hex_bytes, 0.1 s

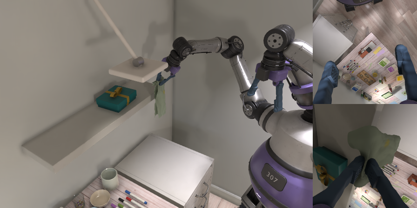R 7 537 1080, -48 87 12, 73 47 -49, 3. L 351 424 700, 0 100 0, 44 0 -90, 100. Camera 1816, -1 52 85, 100 2 0

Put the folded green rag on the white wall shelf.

81975F8728498067ECFAA800800800800800800000
